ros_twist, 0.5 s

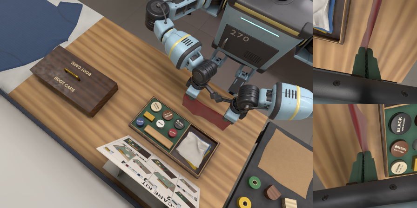R 458 -83 155, 1 0 -100, 100 0 1, 2. L 460 98 157, 0 1 -100, -100 1 0, 2. Base. Camera 924 -26 969, -37 -19 -91, -56 82 6

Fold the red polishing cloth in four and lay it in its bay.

right_twist: {linear: {x: -0.033, y: 0.000, z: -0.065}, angular: {x: 0.00, y: 0.00, z: 0.00}}
right_gripper: {position: 0.000}
left_twist: {linear: {x: -0.031, y: 0.000, z: -0.066}, angular: {x: -0.01, y: -0.01, z: 0.00}}
left_gripper: {position: 0.005}
cmd_vel: {linear: {x: 0.000, y: 0.000}, angular: {z: 0.000}}
